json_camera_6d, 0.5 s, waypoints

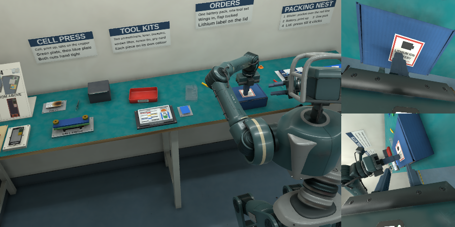R 521 -124 1638, -87 10 48, 38 76 53, 40. L 399 -110 1695, 4 75 66, 98 -16 13, 0. Base. Camera 1119, -5 -76 -65
{"right": {"position": [0.521, -0.124, 1.638], "rotation": [0.311, -0.640, 0.703, 0.377, 0.762, 0.526], "gripper": 0.040}, "left": {"position": [0.399, -0.110, 1.695], "rotation": [-0.203, -0.643, 0.738, 0.978, -0.162, 0.128], "gripper": 0.000}, "base": [0.000, 0.000, 0.000]}

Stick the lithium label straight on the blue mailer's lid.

{"right": {"position": [0.539, -0.142, 1.627], "rotation": [0.313, -0.645, 0.697, 0.385, 0.757, 0.528], "gripper": 0.092}, "left": {"position": [0.358, -0.123, 1.627], "rotation": [-0.203, -0.638, 0.743, 0.979, -0.160, 0.129], "gripper": 0.053}, "base": [0.000, 0.000, 0.000]}
